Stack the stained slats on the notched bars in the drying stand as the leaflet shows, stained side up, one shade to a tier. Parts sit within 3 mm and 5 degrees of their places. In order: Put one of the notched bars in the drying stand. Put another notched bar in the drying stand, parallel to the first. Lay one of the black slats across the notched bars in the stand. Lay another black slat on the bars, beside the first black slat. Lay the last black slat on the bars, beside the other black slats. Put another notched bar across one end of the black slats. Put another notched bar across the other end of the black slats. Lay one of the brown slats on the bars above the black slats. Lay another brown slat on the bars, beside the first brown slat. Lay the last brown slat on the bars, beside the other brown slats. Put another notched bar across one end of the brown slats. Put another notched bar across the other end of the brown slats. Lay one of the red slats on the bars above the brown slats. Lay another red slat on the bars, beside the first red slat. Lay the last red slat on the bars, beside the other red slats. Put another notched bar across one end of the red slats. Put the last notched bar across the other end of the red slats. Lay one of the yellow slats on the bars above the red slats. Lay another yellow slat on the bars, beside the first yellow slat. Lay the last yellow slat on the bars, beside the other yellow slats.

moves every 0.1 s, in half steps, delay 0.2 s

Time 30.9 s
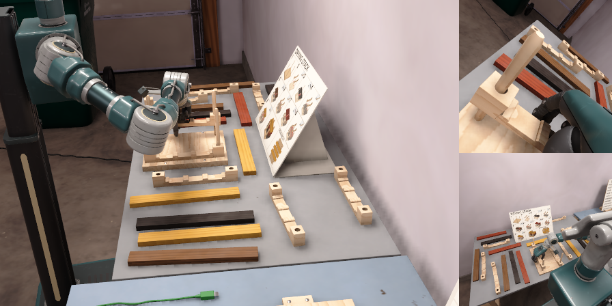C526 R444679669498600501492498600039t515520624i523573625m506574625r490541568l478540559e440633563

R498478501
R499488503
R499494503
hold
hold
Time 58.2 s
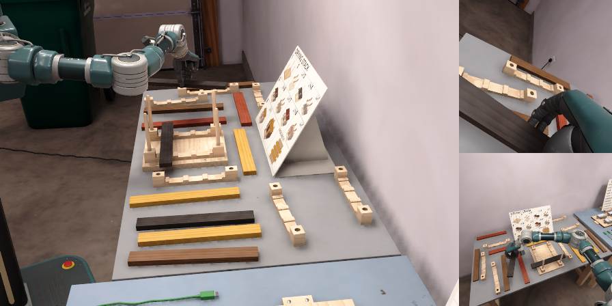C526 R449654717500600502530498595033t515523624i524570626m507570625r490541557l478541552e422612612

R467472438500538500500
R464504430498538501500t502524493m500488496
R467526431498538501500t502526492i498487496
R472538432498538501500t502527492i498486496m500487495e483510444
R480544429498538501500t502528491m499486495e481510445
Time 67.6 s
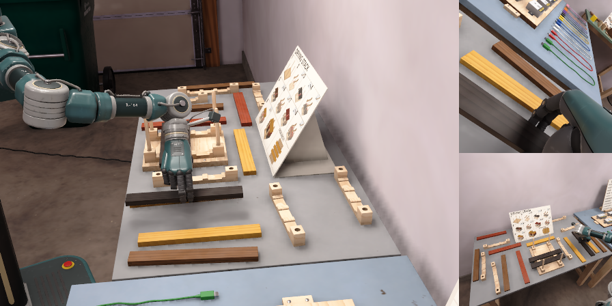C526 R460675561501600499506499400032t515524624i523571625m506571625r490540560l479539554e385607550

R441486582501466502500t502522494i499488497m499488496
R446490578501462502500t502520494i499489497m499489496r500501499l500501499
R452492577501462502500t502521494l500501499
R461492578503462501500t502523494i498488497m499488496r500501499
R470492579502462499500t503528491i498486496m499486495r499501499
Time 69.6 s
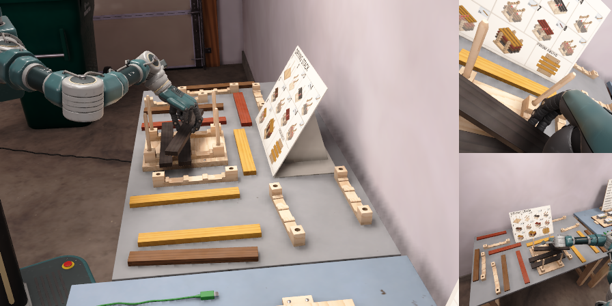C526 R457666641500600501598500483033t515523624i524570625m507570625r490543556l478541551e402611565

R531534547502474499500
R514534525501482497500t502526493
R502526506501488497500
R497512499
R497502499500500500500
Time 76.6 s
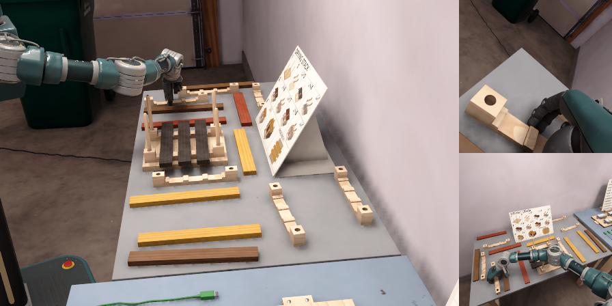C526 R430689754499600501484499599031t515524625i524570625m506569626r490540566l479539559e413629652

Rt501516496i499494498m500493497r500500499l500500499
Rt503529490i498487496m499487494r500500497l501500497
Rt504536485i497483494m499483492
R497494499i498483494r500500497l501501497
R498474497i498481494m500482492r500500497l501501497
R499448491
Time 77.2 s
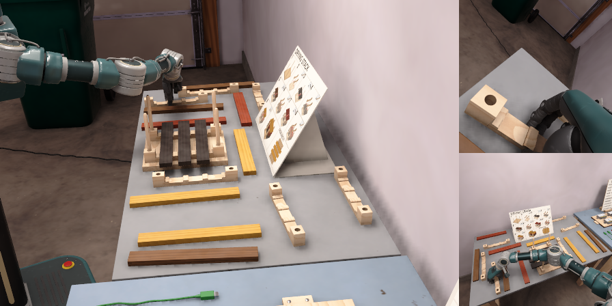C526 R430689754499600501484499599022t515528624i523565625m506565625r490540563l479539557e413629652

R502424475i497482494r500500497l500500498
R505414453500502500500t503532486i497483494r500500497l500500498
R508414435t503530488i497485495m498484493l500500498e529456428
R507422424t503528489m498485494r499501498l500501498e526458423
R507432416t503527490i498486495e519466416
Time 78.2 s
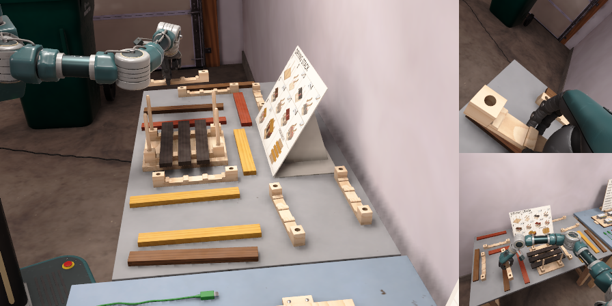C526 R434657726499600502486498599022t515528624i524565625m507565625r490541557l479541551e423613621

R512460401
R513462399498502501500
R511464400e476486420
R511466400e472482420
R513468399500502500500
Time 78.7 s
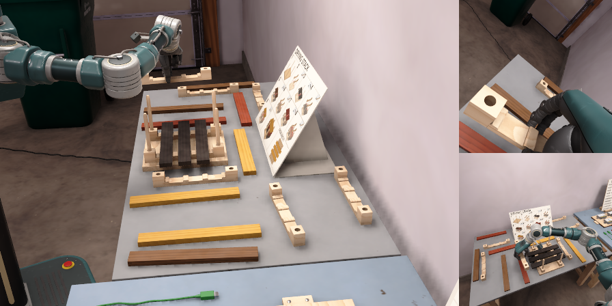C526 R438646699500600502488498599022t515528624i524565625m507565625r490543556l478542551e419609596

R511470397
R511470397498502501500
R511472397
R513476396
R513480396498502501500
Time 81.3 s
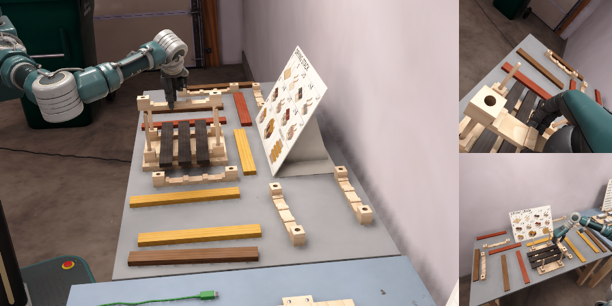C526 R447642632500600501492499600022t515528624i524565625m507565625r490543556l478542551e391605554

R498512501
R498514501
R497514502
R496516501
R496522501
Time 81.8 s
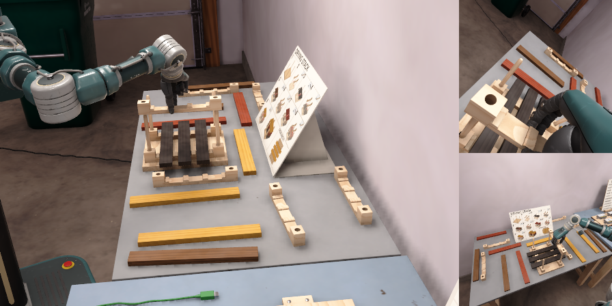C526 R447646632501600501493499600022t516528624i524565625m507565625r490543556l478542551e390605554

R497528499
R496540501
R496550501
R496556501
R497554502
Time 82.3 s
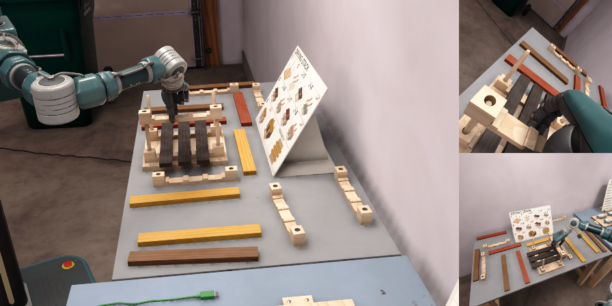C526 R447654632501600502493499600022t515528624i524565625m507565625r490543556l478542551e390606553

R497554502
R496554501
R496546501
R496536501502500499500
R496528501
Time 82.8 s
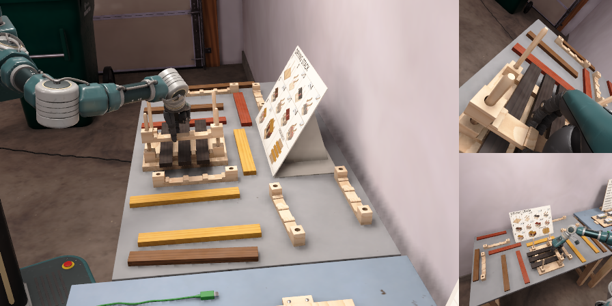C526 R447669632501600502493498600022t515528624i524565625m507565625r490543556l478542551e390609554

R496522501
R497514502
R495508503
hold
Rt504529490
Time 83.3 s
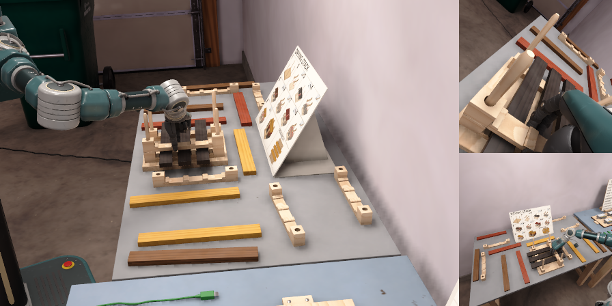C526 R447676632501600502493498600022t515528624i524565625m507565625r490543556l478542551e391610554

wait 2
Rt502515496i499493498m499492497
R496498501t500500499i500500501m500500501
Rt500499500i500501500m500501500
R497496502t500499500i500502500m500502500
Rt500499500i500502499m500502499
R498490501t501498500i500503500m500503500
R499472496t501493500i500508500m500507500r500498504l500499503
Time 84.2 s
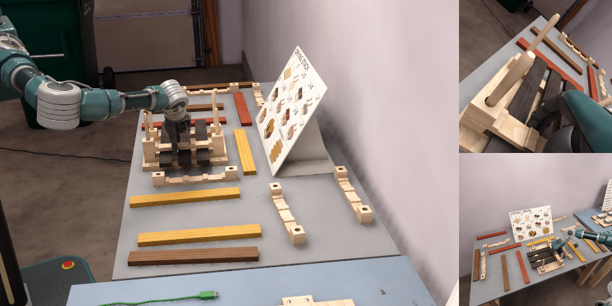C526 R447676632501600502493498600027t514525624i524567625m506567626r490543556l478542551e391611554

R505456485t501494500i500506500r500499504
R519460456t500496500r500498507l501498506
R533478426499500503500t500499500l500499504
R540506407r500500503l500500502
R541526409498498501500r500500502l500500502
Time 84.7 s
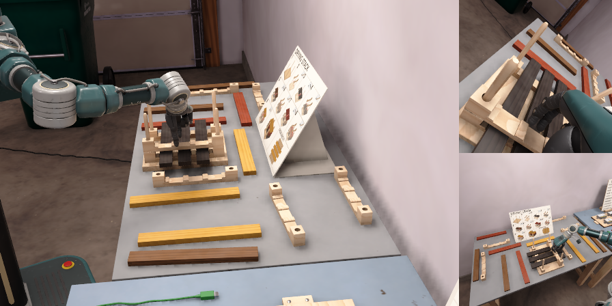C526 R450668625501600502493498600040t515519624i524574625m506574626r490541562l479540556e389609553

R536536419r500500502l501499502e512502507
R527540435l501499503
R518536457r500500502
R506534480
R499518496
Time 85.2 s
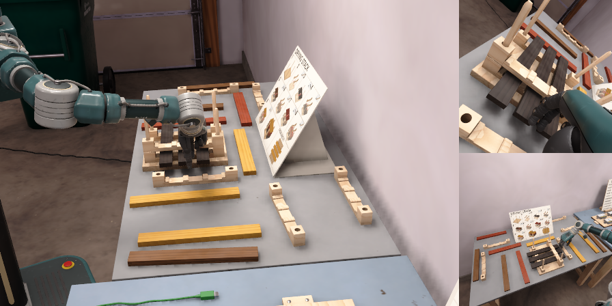C526 R460676604500600502492498600041t515519624i524574625m506574626r490541565l479539559e390609554

hold
hold
hold
R498510501
R498524501498500501500
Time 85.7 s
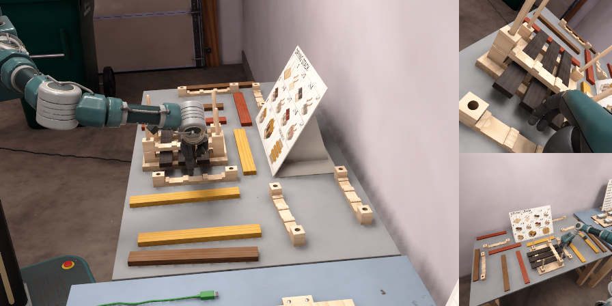C526 R461680602500600502492498600041t515519624i524574625m506574626r490541566l479539560e391610554

R496532501
R497530499
R496528501
R497522502
R497512502
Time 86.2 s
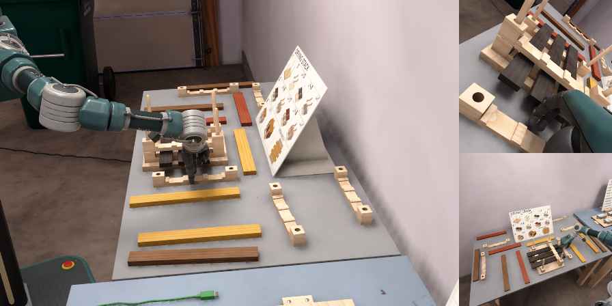C526 R461687602499600501492499600041t515519624i524574625m506574626r490541566l479539560e392612556

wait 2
Rt500503500i500498500m500497499
Rt500509500i500492500m500491499
Rt500512500i500489500m500488500
Rt500504500i500499500m500499500r500500499
Rt501514497i499495499m500495498r500500498l500501498
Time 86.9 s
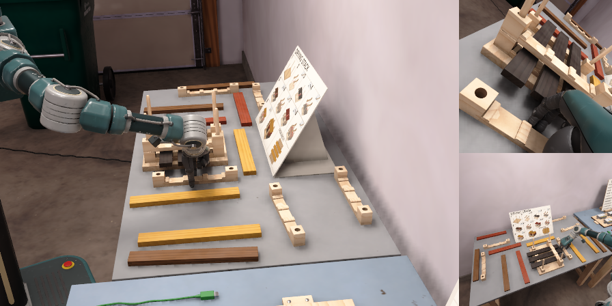C526 R460690602499600501492499600034t515522624i524571625m506571625r490541566l479539560e393613556

Rt503527490i498489496m499489494r500500497l500500497
R498494501t504533486i498483495m499483493r500500497
R498472501m499483493r500500497l501500497
R497444502t503532487i498481494m499481493r500500497
R495418508r500500497l501501498
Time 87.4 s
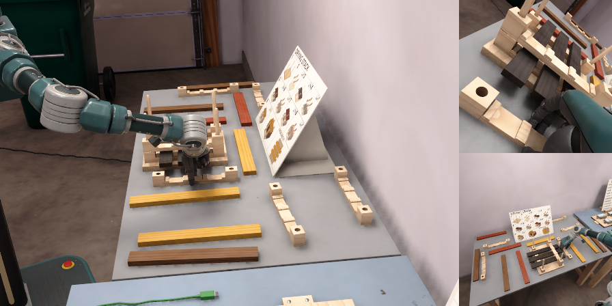C526 R460689602499600501492499600022t516530624i524567625m506567625r490541563l479539557e393613556

R494398513t503532486r500500497l500500498
R494390520
R494392528t503532486i497483494m500483492r499501497l500500498
R490398540t502531487m501484493l500501498
R487406554
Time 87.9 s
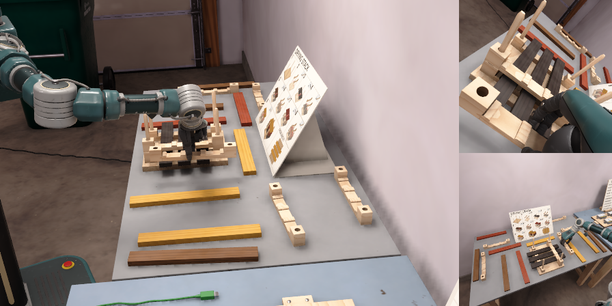C526 R460667604500600501492499600022t516529624i524566625m505566625r491541559l479539554e389608553

R484418570
R483432583i498484495r500501499l500501499
R481452596e530492524
R480470604e532492527
R477484608
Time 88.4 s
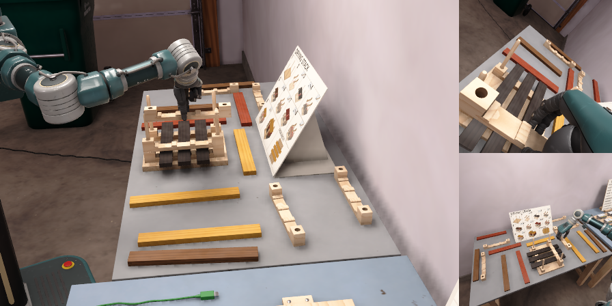C526 R457644620499600501492499600022t515529624i523566625m507566625r490542557l478541552e392606556

R476494606
R477498608t502530488m498484493r500501499l500501500
R477498608i498485495
R478500601502498499500
R480502587e533496543
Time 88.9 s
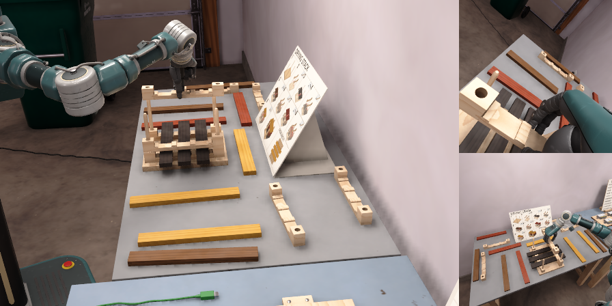C526 R452640649499600500492500600022t515529624i523566625m507566625r490542556l478541551e403606566

R486506562i498484495e521496532
R490506535
R493508514
R496504505
hold
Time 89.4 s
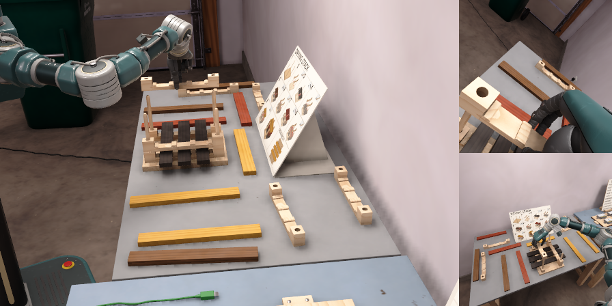C526 R448641669499600501491499600022t515529624i523566625m506566625r490543556l478542551e410606576

hold
R497502499
R496506498502498499500
R496508498502496499500
R496510501
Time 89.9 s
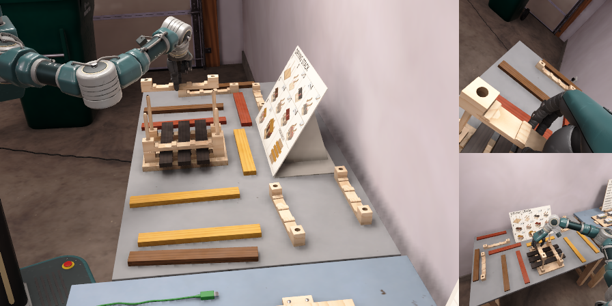C526 R448642669500600501491499600022t515529624i523566625m506566625r490543556l478542551e410606576

R497512502
R497514502
R497514499
R497518499
R496522501
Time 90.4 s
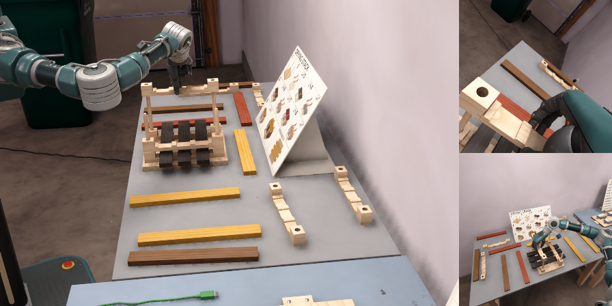C526 R448646669500600502490498599022t515529624i523566625m506566625r490543556l478542551e410608576

R497528502
R497538502
R497550502
R497554499
R497554499499500498500
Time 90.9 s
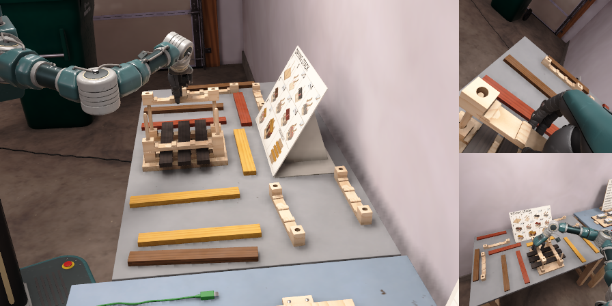C526 R447654669500600502490498599022t515529624i523566625m506566625r490543556l478542551e410610575

R496554501
R496554501t501530488i499484495
R497546502e498512501
R497536502e499508503
R496526501e501504502
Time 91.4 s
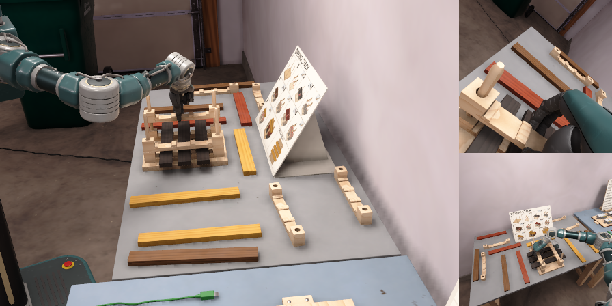C526 R447669669500600501490499599022t515529624i524566625m506566625r490543556l478542551e409616575

R496522501e500506500
R497512499
R497506499
Rt501529488i498485495
R497502502
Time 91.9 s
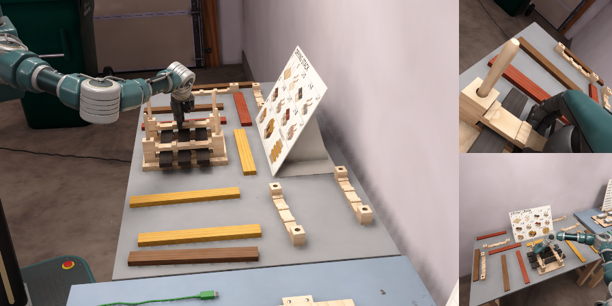C526 R447675669500600502490498599022t515529624i524566625m506566625r490543556l478542551e409617576

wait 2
R497498499t501523492i498489497m500488495
Rt500508498i499496499m500496499
Rt500499500i500501500m500501500
R497496499t500499500
R497494499t500498500i500502500m500501500
R497490502t500498500i500502500m500502500
R495472508t500493500i500505500m500505500r500499501l500499501
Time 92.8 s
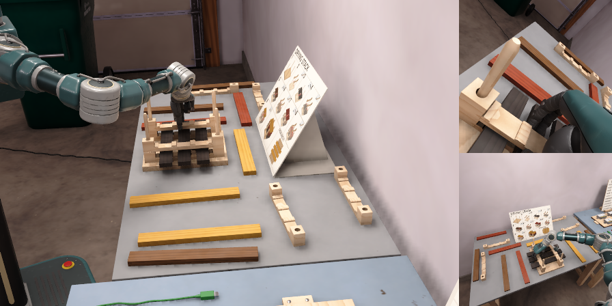C526 R447675669500600501490499599027t515527624i524568625m506568625r490543556l478542551e409617576

R496454519t500489500i500510500m500511500r500499502l500500503
R493456552500502500500t500491500i500508500m500508500r500498506l500499504
R491470585i500504500r500499504l501498506
R490492602500502500500t500499500r500497504
R490508605500502500500r500498503l500500502e533506579
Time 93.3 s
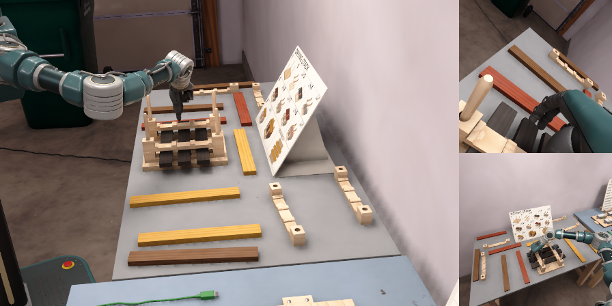C526 R447667676500600502491498600047t515516624i524578625m506578625r490541560l478541555e411616579

R487518604500504500500r500499503l500500502e530508586
R487520604e525512589
R487522604e520514592
R489520603502504499500r500501501l501499501
R487520604r500501501
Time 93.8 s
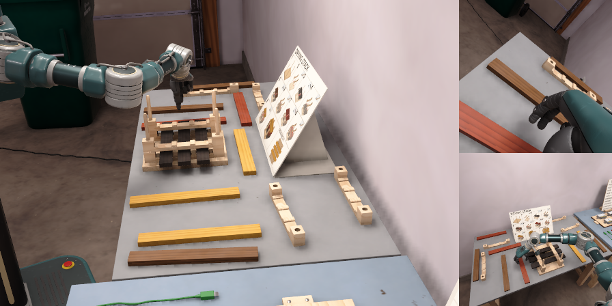C526 R444671705499600501493499600047t515516624i524578625m506578625r490539564l478540559e420618601

R489522603500504500500r500501501
R489520596r500500501
R490518583e493506584
R492518558
R495516532501502497500
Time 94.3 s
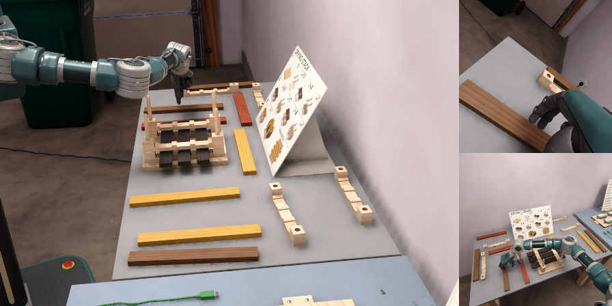C526 R441676732498600501495499600047t515516624i524578625m506578625r490540566l479539560e421621627

R496512512
hold
hold
hold
hold
hold
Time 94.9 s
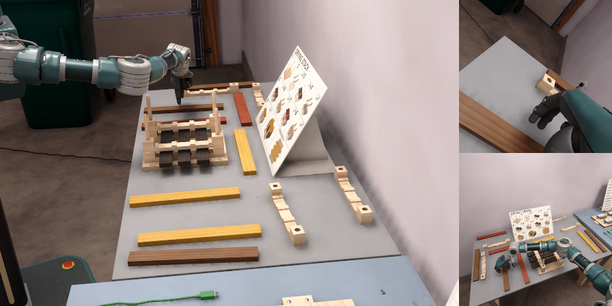C526 R441679738499600501496499600047t515516624i524578625m506578625r490540566l479539560e420622636

hold
R497498499
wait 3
R503512501
R508526502
R506532501
R503532501
R500528500
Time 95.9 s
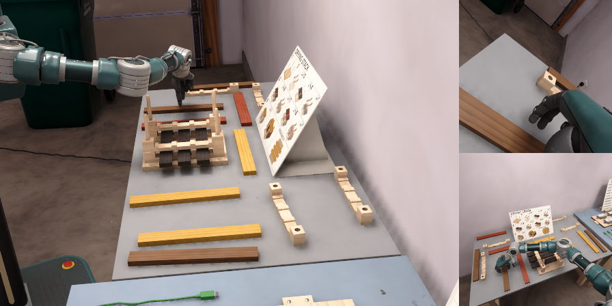C526 R442682738499600501496499600047t515516624i524578625m506578625r490540566l479539560e419624636

R497524499
R496512501
hold
hold
Rt500503500i500497500m501497500
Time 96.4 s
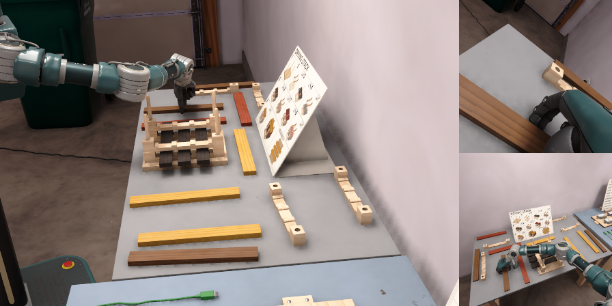C526 R443689738499600501496499600047t515516624i524578625m506578625r490540566l479539560e418628637

Rt500509500i500492500m501491500
Rt501504500i500498500m500498500
Rt501515497i499493499m499493498r500501498l500500498
Rt502527492i498487497m499488495r500500497
Rt503535487i498482495m499482493r500500497l501500497
R498494501t503533488m500483494r500500497
